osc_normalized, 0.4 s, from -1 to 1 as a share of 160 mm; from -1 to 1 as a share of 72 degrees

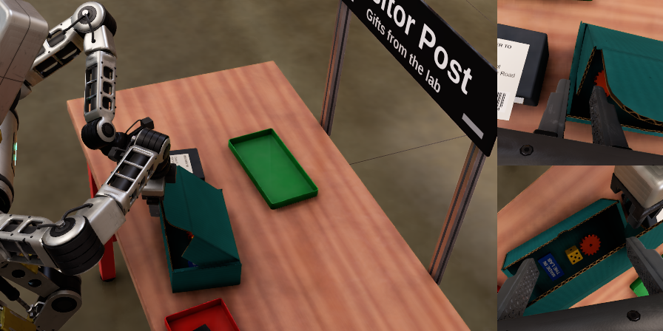R 415 -91 1022, 6 32 -95, 18 93 32, 90. L 440 32 953, 69 2 -72, 2 -100 -1, 22. Base. Camera 338 -1312 2239, 17 72 -68, 98 -17 6

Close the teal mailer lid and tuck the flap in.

[-0.003, 0.004, -0.006, 0.000, 0.000, 0.000, -0.63, 0.150, 0.412, 0.053, -0.109, 0.138, -0.165, 0.60, 0.000, 0.000, 0.000]
